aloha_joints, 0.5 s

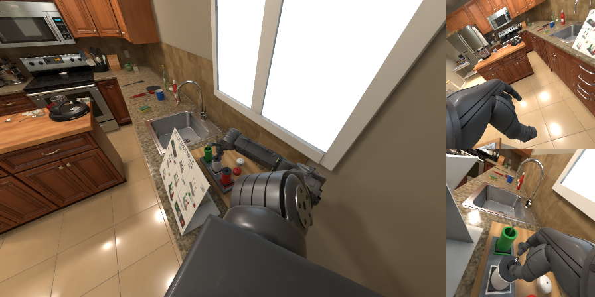R joints -35 46 41 110 35 -64 57, 353 -573 1083, 22 13 -97, 51 -86 0, 12, tips 12 22 104, 13 57 105, 5 36 62, -8 34 55, -18 33 50. L joints -19 80 30 117 97 -66 6, 426 346 1253, -9 -24 -97, -94 34 0, 37, tips 12 -5 104, 13 -73 106, 5 -37 62, -9 -34 55, -18 -33 50. Torso joints 942. Base. Head -65 42. Camera 87 -76 1620, 32 -68 -66, -91 -42 0
[-0.337, 1.389, 0.521, 2.047, 1.693, -1.147, 0.112, 0.46, 0.012, -0.005, 0.104, 0.013, -0.073, 0.106, 0.005, -0.037, 0.062, -0.009, -0.034, 0.055, -0.018, -0.033, 0.050, -0.619, 0.800, 0.707, 1.926, 0.612, -1.120, 1.003, 0.15, 0.012, 0.022, 0.104, 0.013, 0.057, 0.105, 0.005, 0.036, 0.062, -0.008, 0.034, 0.055, -0.018, 0.033, 0.050, 0.942, 0.000, 0.000, 0.000, -1.134, 0.727]

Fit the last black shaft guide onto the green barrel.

[-0.337, 1.390, 0.520, 2.048, 1.694, -1.147, 0.113, 0.46, 0.012, -0.005, 0.104, 0.013, -0.073, 0.106, 0.005, -0.036, 0.062, -0.009, -0.034, 0.056, -0.018, -0.033, 0.050, -0.516, 0.891, 0.698, 1.692, 0.699, -1.046, 0.956, 0.15, 0.013, 0.021, 0.104, 0.013, 0.057, 0.105, 0.005, 0.037, 0.063, -0.008, 0.034, 0.055, -0.017, 0.033, 0.049, 0.942, 0.000, 0.000, 0.000, -1.134, 0.727]
